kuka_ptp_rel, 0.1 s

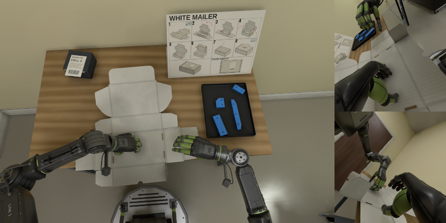R joints -10 46 5 111 129 -63 -82, 357 -193 90, 24 73 -65, 15 63 76, 55, tips 15 12 124, 21 82 126, 4 82 125, -12 83 122, -28 84 109. L joints 57 33 -71 112 68 -72 -7, 380 32 23, -2 15 -99, -18 97 16, 55, tips 15 -12 124, 21 -81 125, 4 -82 125, -13 -83 122, -27 -84 109. Torso joints 425. Base. Camera 207 -127 938, 35 -3 -93, -7 -100 0

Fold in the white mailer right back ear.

R: PTP_REL {A1 5.33, A2 -0.99, A3 -2.61, A4 -4.79, A5 -0.68, A6 -2.07, A7 -0.89}
R: GRIP(55.2)
L: GRIP(59.8)
